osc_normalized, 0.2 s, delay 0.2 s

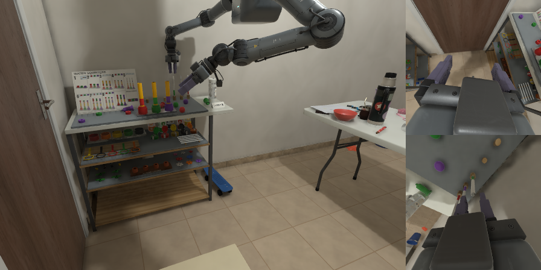R 457 -573 1061, 0 0 -100, 91 -42 0, 30. L 357 320 1123, 78 0 -62, 0 -100 0, 94. Base. Camera 326 1249 1326, -5 -91 -41, -100 6 0

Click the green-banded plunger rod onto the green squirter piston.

[0.008, 0.006, -0.119, 0.000, 0.000, 0.000, 0.35, 0.000, 0.000, 0.000, 0.000, 0.000, 0.000, -1.00, 0.000, 0.000, 0.000]
